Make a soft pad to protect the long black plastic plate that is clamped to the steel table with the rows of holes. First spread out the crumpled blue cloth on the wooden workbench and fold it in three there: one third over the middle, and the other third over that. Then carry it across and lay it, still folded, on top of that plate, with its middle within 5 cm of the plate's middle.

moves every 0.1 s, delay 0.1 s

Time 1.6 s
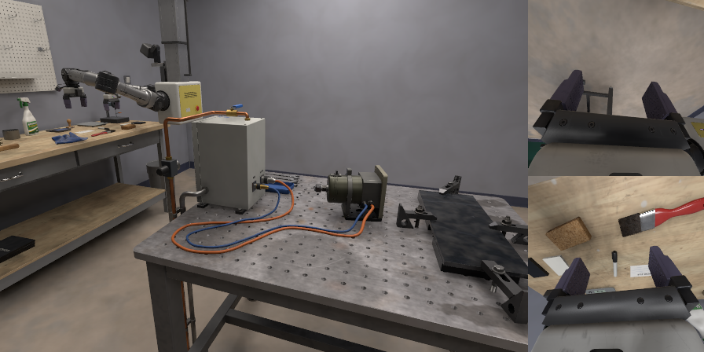C518 R210569861500600500465500406094e275540907 L223550722500600500535500594094e293515681

hold
B503500503
B510500510
B521500520
B532500530
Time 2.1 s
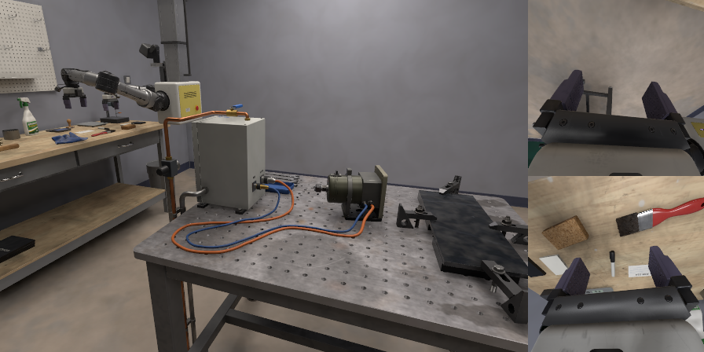C518 R203570857500600500469500405094e269540906 L222551719500600500531500595094e293515681

B543499540
B551497548
B557495553
B562492558
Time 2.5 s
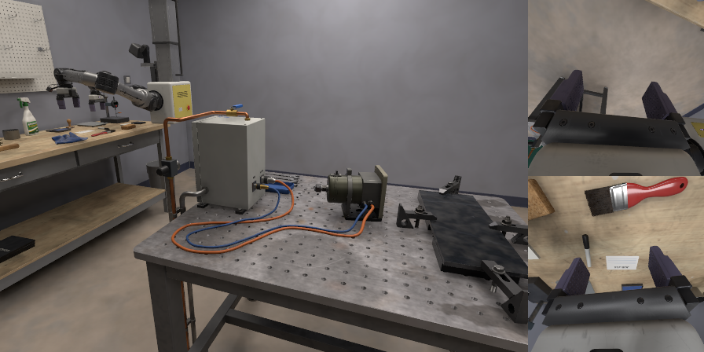C518 R181569845500600500481500402094e238540901 L217550711500600500519500598094e292515682

B565489561
B566486563
B564483561
B561481559
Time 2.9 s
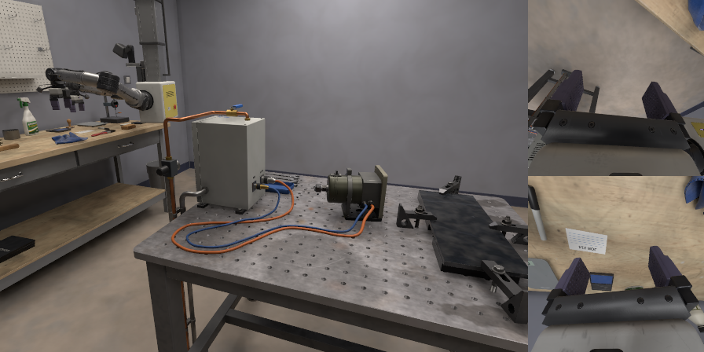C518 R153569828500600500499500400094e198540894 L212550702500600500501500600094e292515688

B556480555
B549480550
B541481543
B532484535
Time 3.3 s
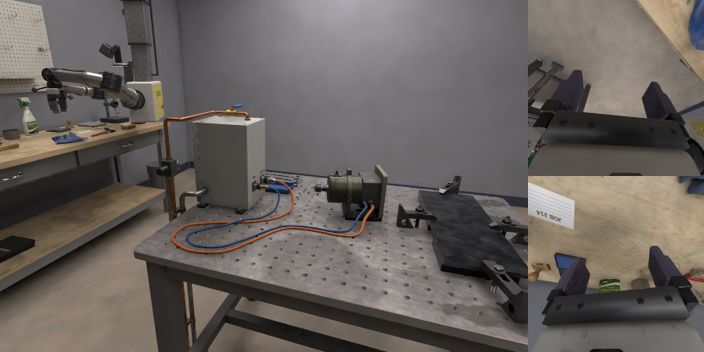C518 R132569812500600500516500401094e169540885 L211550698500600500484500599094e293515696

B522488525
B512493515
hold
hold
